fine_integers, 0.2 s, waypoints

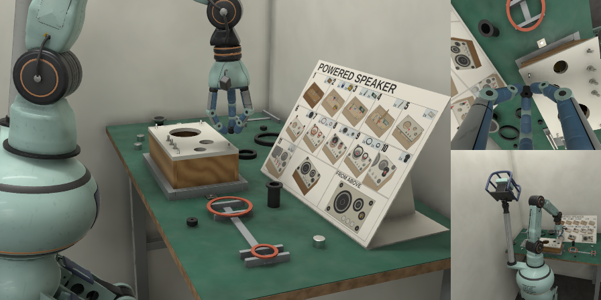R 333 -147 138, 5 -4 -100, -57 82 -6, 15, tips 0 -14 146, 14 9 146, -14 8 147. Base. Camera -87 -1248 481, 33 89 -32, 94 -34 0
33258,-14711,13775,-9349,29661,-879,1533,0,-1441,14616,1402,879,14597,-1365,843,14663,0,0,0

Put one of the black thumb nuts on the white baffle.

32729,-15504,12676,-9384,29739,-967,78,0,-176,13986,-177,229,13796,441,-234,13581,-11,-4,2
